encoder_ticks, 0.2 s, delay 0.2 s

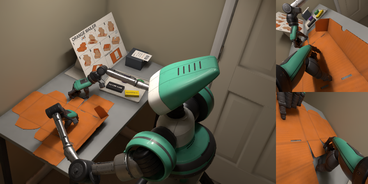R joints 61 28 -37 63 71 -60 -39, 683 -172 802, 11 11 -99, 67 73 15, 27, tips 17 18 106, 16 76 108, 6 44 74, -10 40 66, -21 39 59. L joints 62 20 -43 74 75 -82 -53, 567 37 814, 0 0 -100, -5 100 0, 67, tips 19 9 123, 14 -101 124, 6 -44 73, -10 -41 65, -21 -40 58. Torso joints 194. Base. Camera -243 1056 2158, 32 -70 -64, -86 -50 12
2743,2365,1632,2759,2861,1369,1609,27,17,18,106,16,76,108,6,44,74,-10,40,66,-21,39,59,2751,2272,1558,2889,2901,1121,1447,67,19,9,123,14,-101,124,6,-44,73,-10,-41,65,-21,-40,58,194,0,0,2048

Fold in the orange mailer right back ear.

2740,2354,1654,2797,2893,1370,1589,26,16,18,106,16,76,108,6,44,74,-10,40,66,-22,39,60,2738,2270,1560,2865,2909,1130,1415,52,15,3,124,15,-96,126,6,-44,73,-10,-41,65,-21,-39,58,193,0,0,2048
